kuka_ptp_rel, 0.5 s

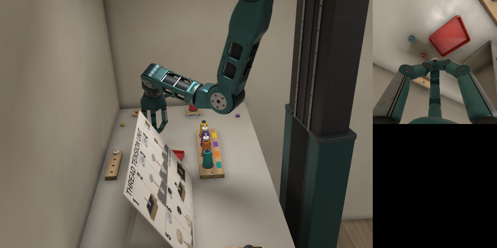R joints 44 9 92 -26 -73 -130, 345 -308 120, 5 4 -100, 2 100 4, 0, tips 0 -7 152, 7 4 152, -7 4 152. Torso joints 835. Base. Camera 426 949 822, -14 -87 -48, -98 19 -6

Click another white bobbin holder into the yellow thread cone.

PTP_REL {A1 17.51, A2 -3.78, A3 7.90, A4 5.31, A5 1.50, A6 -15.33}
GRIP(5.1)
